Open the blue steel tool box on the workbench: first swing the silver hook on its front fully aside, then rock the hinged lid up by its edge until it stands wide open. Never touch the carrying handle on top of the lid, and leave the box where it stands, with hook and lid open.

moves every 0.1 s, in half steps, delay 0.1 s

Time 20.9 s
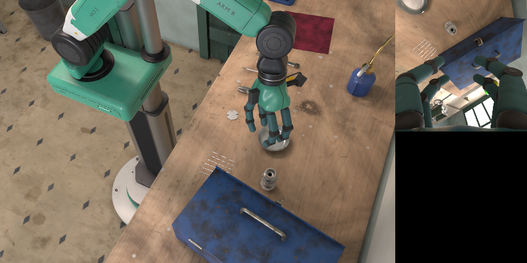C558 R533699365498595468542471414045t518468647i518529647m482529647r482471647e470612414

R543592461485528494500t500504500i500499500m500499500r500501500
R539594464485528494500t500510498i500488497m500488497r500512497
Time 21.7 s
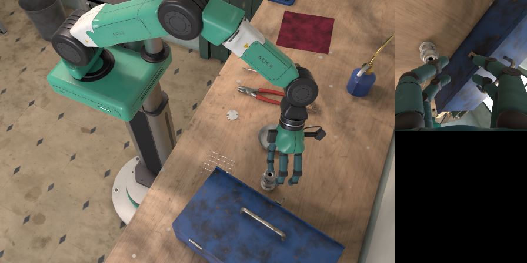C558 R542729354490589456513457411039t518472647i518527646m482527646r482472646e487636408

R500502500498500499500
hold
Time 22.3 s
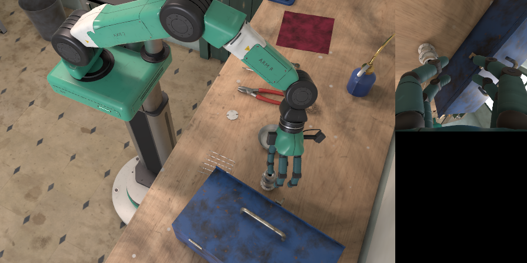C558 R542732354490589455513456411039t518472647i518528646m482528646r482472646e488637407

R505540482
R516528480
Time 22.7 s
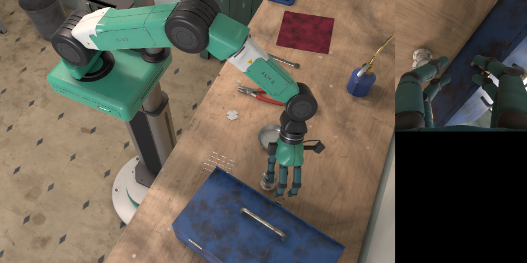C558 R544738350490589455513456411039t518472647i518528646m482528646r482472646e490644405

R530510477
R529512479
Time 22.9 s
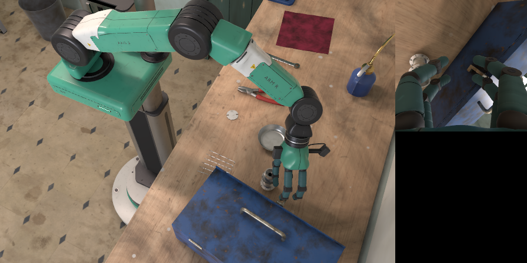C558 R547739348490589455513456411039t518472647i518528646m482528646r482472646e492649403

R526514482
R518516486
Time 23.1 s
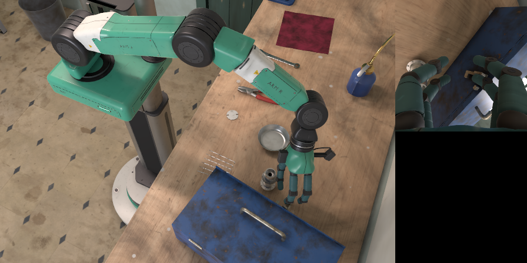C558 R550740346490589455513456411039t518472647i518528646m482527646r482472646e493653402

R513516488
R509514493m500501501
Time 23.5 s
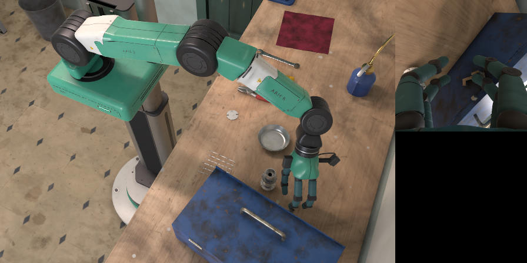C558 R552743344490589455513456411039t518472647i518528646m482527646r482472646e495658401

Rm500502501
R501502498
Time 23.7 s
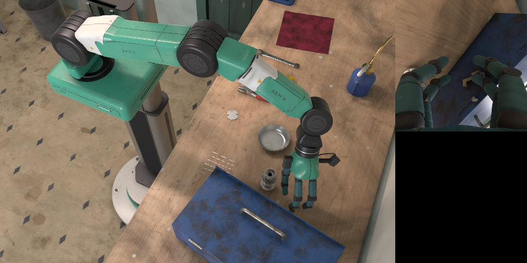C558 R552743344490589455513456411039t518472647i518528646m482527647r482472646e495659401

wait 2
R501482503500502500500t500511500i500489500m500495500r500511500
R498460506501506498500
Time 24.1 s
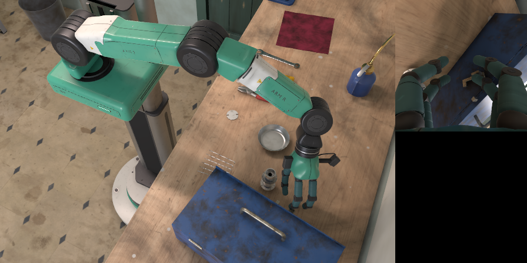C558 R552742344490589455513456411036t518474647i518526646m482527647r482473646e495658402

R488434515500516496500t500505500m500494500
R472422524500524496500t500503500m500494500
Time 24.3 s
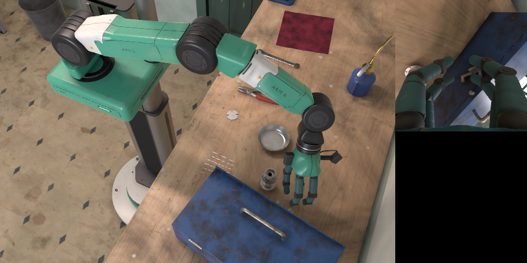C558 R551736345489589455508456411021t518482647i518518646m482523647r482482646e493653402

R449424534500532494500m500495500
R427440541500534494500t500503499i500497499m500497499r500503499
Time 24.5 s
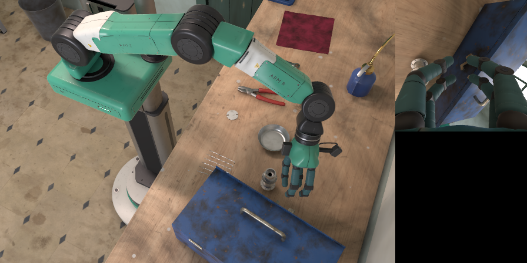C558 R547728349487589456497455410019t518482647i518517646m482519647r482483646e490644404

R410460545500534494500t500508497i500490496m500490496r500510496
R403476547500534494500t500501500i500500501m500498500r500500501
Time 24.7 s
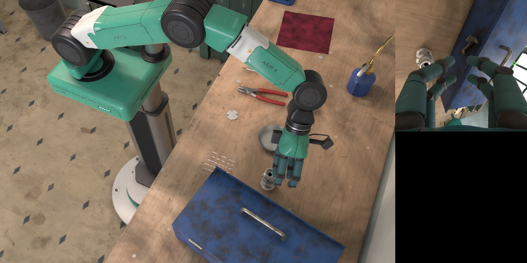C558 R538723353484589458486456412014t518485646i518514645m482517646r482486645e486633407

R402492544500536494500t500499501i500502501r500498501
R401500541500536494500
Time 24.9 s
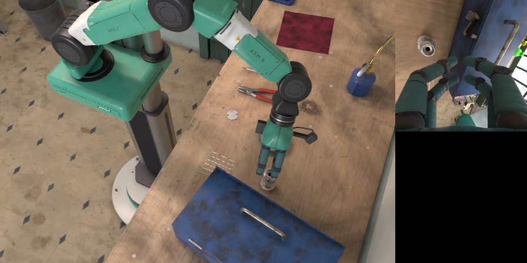C558 R527722358481590460473456414013t518485646i518514646m482515646r482486646e480625409

R400510539500536494500
R400518537500534496500
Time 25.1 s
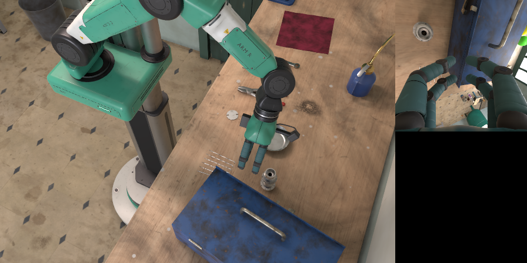C558 R517723362479590462462457418016t518484647i518516646m482516647r482484646e476619410

R412526529500530496500
R428530520500524496500
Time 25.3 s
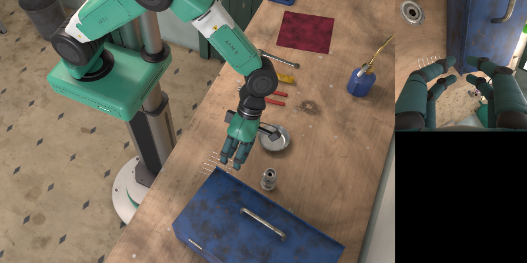C558 R507725366476590464452457423016t518484647i518516646m482516647r482484646e473616411

R450528509501514498500
R466524504500506500500
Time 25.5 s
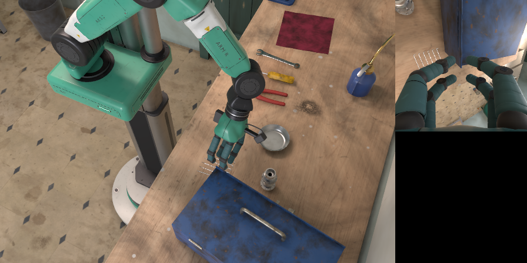C558 R502728367476591465447458426016t518484647i518516646m482516647r482484646e471615410

R485514501
R496504500
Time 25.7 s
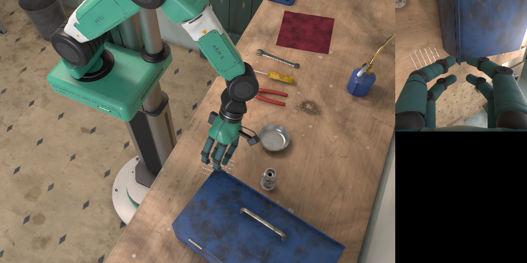C558 R500730367475591465447458427016t518484647i518516646m482516647r482484646e471615410

hold
R500500500
hold
R500508500t500505500i500496500m500495500r500504500
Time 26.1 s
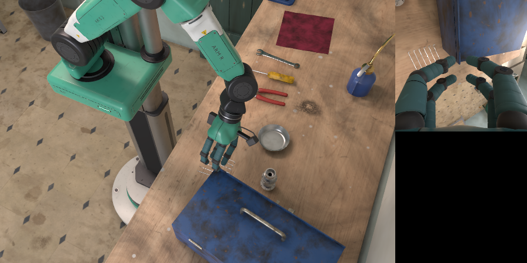C558 R500730367475591466447458427016t518484647i518516646m482516647r482484646e471615410

R499520497500502500500
R499524497t500505500i500496500m500495500r500504500
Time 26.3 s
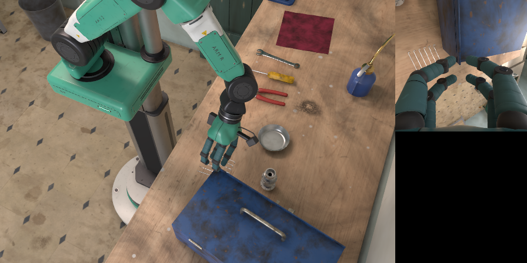C558 R499732367475591466447457427011t518487647i518514646m482513647r482486646e472616409

R501516498t500505500i500496500m500495500r500504500
R500506500t500505500i500496500m500495500r500504500
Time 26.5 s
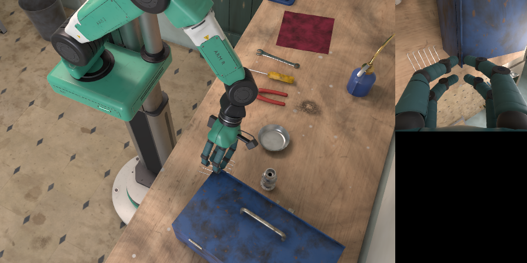C558 R499734366475591466446458427007t518490647i518512646m482511647r482488646e473617409

Rt500505500i500496500m500495500r500504500
Rt500505500i500501500m500495500r500505500
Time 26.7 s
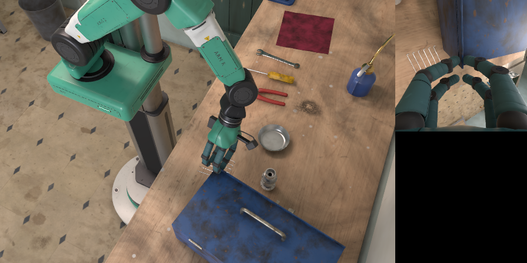C558 R499734366475591466446458427003t518492647i518511647m482508647r482490646e473617409

Rt500500499i500501500m500496500
Rt500500499r500505500
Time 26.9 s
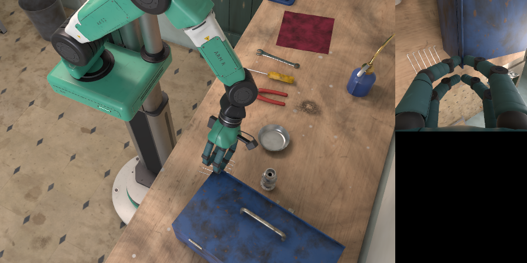C558 R500734367475591466446458427003t518493647i518512647m482506647r482492647e473617409

Rt500511494i500484493m500486492r500513493
Rt500521489i500470484m500473483r500526484
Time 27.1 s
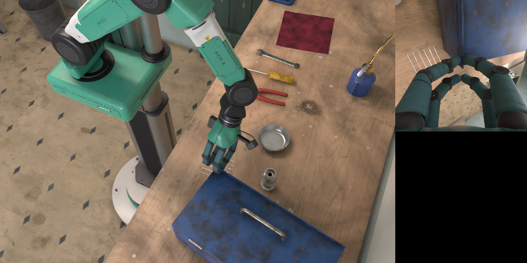C558 R499734366475591466446458427002t518493646i518511646m482506647r482493647e473617409

Rt500527484i500463476m500464474r500534475
hold
Rr500533477
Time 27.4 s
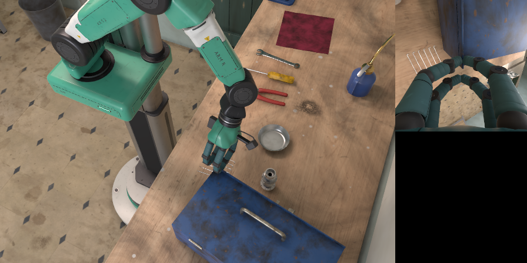C558 R499734367475591466446458427000t518496645i518509646m482504646r482495645e473618408

Ri500464476
R498498499500500500500
R499490497503500497500
R497480497507500492500
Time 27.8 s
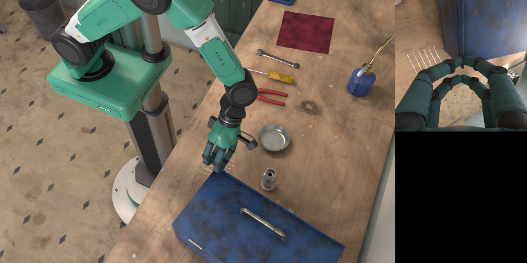C558 R499734367475591466446458427000t518496646i518509646m482504646r482495645e473617408

R496466494511498487500
R493454491516498480500
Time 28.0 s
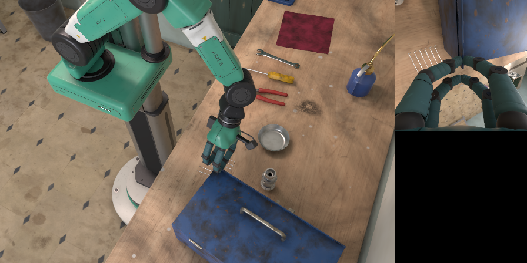C558 R499732366478593470445463425000t518496645i518509646m482504646r482495645e469614408

R488442487520498476500
R486436482525500473500
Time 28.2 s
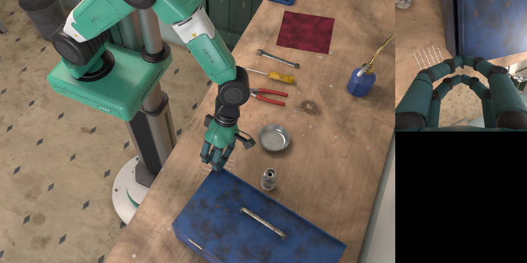C558 R499727366485596475443471423000t518496646i518509646m482504646r482495645e463609407

R481432478526500471500
R480432473527500469500
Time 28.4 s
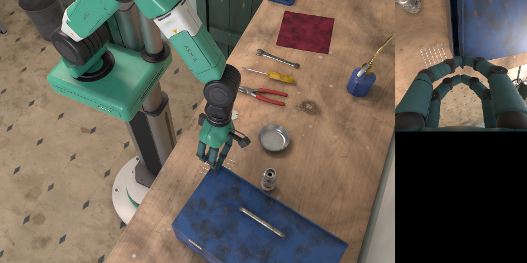C558 R498721364494599484441484421000t518496645i518509646m482504646r482495645e455605405

R477436470527500469500
R474440467527500469500
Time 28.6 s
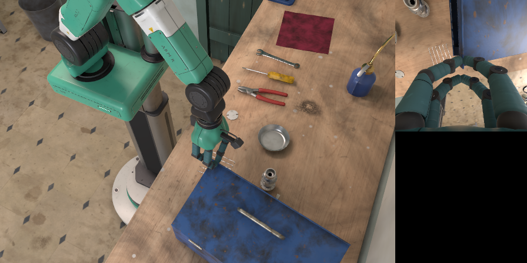C558 R496714362505600494441498420000t518496645i518509646m482504646r482495645e448602403

R472442461527500469500
R471444459527502469500
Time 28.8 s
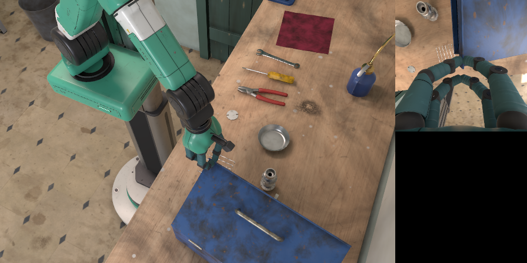C558 R494708359516599503441512420000t518496645i518509646m482504646r482495645e442600401

R468448456527502469500
R466452453527504469500
